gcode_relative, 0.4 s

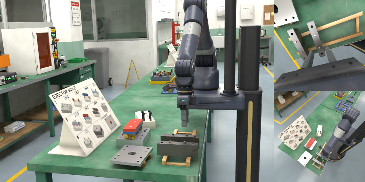R 128 478 131, 1 -1 -100, -4 -100 1, 42. Base. Camera 5 1712 531, 25 -95 -21, -97 -24 -5

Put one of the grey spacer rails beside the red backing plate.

G91 G1 X-1.2 Y0.3 Z-4.7 A0.3 B-0.1 C1.7 S41.9
